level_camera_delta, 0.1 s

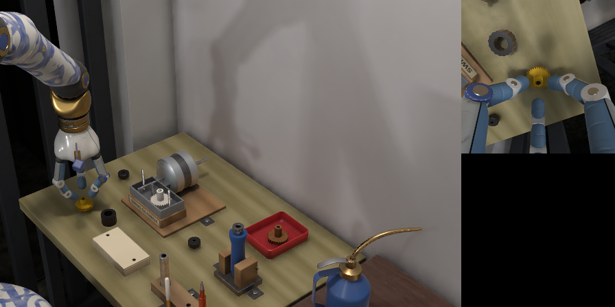R -302 897 1245, -1 100 0, -95 0 31, 27, tips 0 -21 147, 19 11 147, -19 11 147. Base. Camera 950, 0 55 84, 100 0 0

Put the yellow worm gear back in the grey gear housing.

R500512500500500500501t500500500i500500500m500500500 B500500500
